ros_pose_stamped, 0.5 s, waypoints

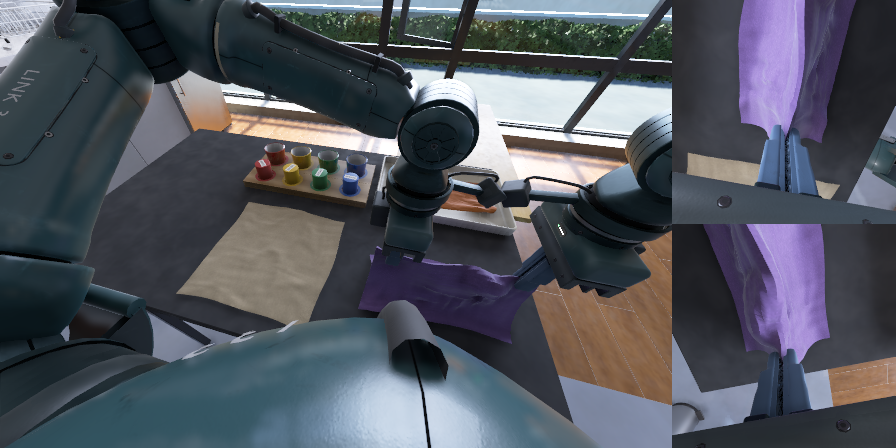R 326 -208 875, 0 1 -100, 100 0 0, 2. L 322 -19 874, 0 0 -100, -100 1 0, 2. Base. Head 14 49. Camera 105 19 1177, 64 16 -75, 25 -97 0
right_pose: {position: {x: 0.3258, y: -0.2082, z: 0.8746}, orientation: {x: -0.706, y: -0.708, z: -0.002, w: 0.003}}
right_gripper: {position: 0.0020}
left_pose: {position: {x: 0.3218, y: -0.0194, z: 0.8736}, orientation: {x: -0.704, y: 0.710, z: -0.001, w: 0.001}}
left_gripper: {position: 0.0018}
base: {forward: 0.0000, left: 0.0000, turn_left: 0.000}
head: {pan: 0.250, tilt: 0.850}

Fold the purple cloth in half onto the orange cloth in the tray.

right_pose: {position: {x: 0.3257, y: -0.2084, z: 0.9170}, orientation: {x: -0.707, y: -0.707, z: -0.001, w: 0.004}}
right_gripper: {position: 0.0000}
left_pose: {position: {x: 0.3252, y: -0.0170, z: 0.9159}, orientation: {x: -0.704, y: 0.710, z: 0.000, w: 0.001}}
left_gripper: {position: 0.0000}
base: {forward: 0.0000, left: 0.0002, turn_left: 0.000}
head: {pan: 0.253, tilt: 0.849}
